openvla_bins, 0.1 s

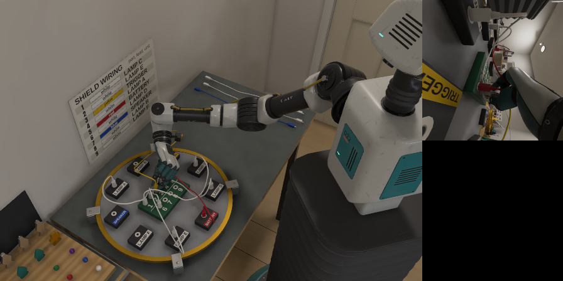R -175 147 1323, -46 89 -2, 74 38 -55, 0, tips 6 37 123, 17 55 126, 6 45 62, -10 43 56, -22 42 51. Base. Camera 1142, 0 -69 -72

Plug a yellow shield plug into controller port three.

128 129 129 128 128 128 0 128 128 128 128 128 128 128 128 128 128 128 128 128 128 128 128 128 128
